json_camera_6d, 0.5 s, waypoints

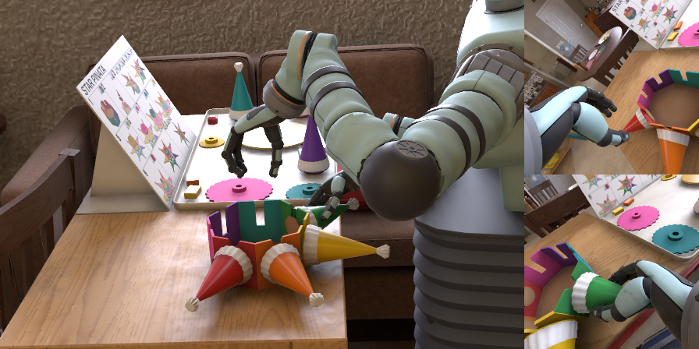R 98 77 1561, -48 77 -41, -49 16 86, 43, tips 13 13 105, 18 69 106, 4 66 105. L -7 -8 1322, 7 92 38, 95 6 -31, 36, tips 13 -15 105, 18 -64 105, 3 -64 105. Base. Camera 716, -7 -92 -38
{"right": {"position": [0.098, 0.077, 1.561], "rotation": [-0.730, -0.613, -0.302, -0.487, 0.158, 0.859], "gripper": 0.043, "thumb": [0.013, 0.013, 0.105], "index": [0.018, 0.069, 0.106], "middle": [0.004, 0.066, 0.105]}, "left": {"position": [-0.007, -0.008, 1.322], "rotation": [0.307, -0.383, 0.871, 0.949, 0.061, -0.308], "gripper": 0.036, "thumb": [0.013, -0.015, 0.105], "index": [0.018, -0.064, 0.105], "middle": [0.003, -0.064, 0.105]}, "base": [0.000, 0.000, 0.000]}

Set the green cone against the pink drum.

{"right": {"position": [0.107, 0.063, 1.569], "rotation": [-0.731, -0.613, -0.301, -0.486, 0.158, 0.859], "gripper": 0.064, "thumb": [0.013, -0.001, 0.105], "index": [0.018, 0.081, 0.106], "middle": [0.004, 0.079, 0.105]}, "left": {"position": [-0.007, -0.008, 1.322], "rotation": [0.307, -0.382, 0.872, 0.949, 0.061, -0.308], "gripper": 0.036, "thumb": [0.013, -0.014, 0.105], "index": [0.018, -0.064, 0.105], "middle": [0.004, -0.063, 0.105]}, "base": [0.000, 0.000, 0.000]}
